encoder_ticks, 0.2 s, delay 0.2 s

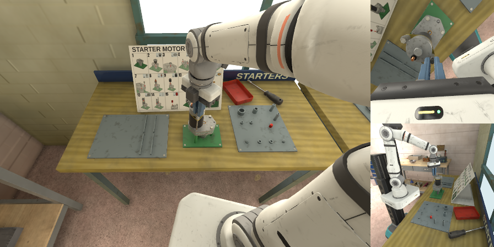R joints -35 -2 119 0 64 66, 366 210 198, 0 0 -100, -53 -85 0, 9. Torso joints 407. Camera -3 167 605, 60 14 -79, 23 -97 0
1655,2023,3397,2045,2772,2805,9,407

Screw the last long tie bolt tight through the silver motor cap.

1654,2022,3397,2043,2771,3388,0,407
